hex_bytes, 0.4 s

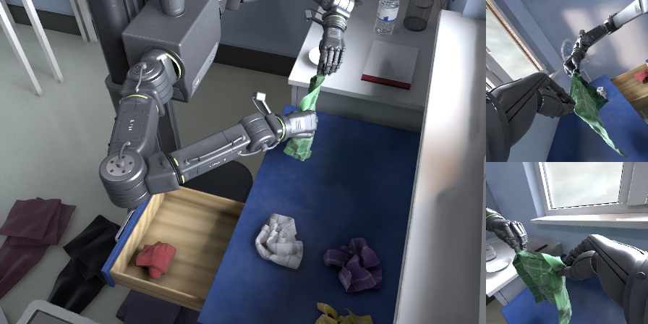R 131 847 853, 18 62 77, 98 -18 -9, 0, tips 12 32 106, 18 42 105, 4 40 106, -11 38 102, -23 40 92. L 188 847 1022, -21 85 -48, 5 50 87, 0, tips 11 -35 105, 18 -42 106, 2 -42 106, -11 -38 102, -24 -39 92. Base. Camera 1217, -2 77 64, 100 3 0

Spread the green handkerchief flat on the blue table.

7E07C57E799F734644FFF80080080080080080080080080080080080080080080080E84A7F47A17F978EFFF800800800800800800800800800800800800800800800800800800
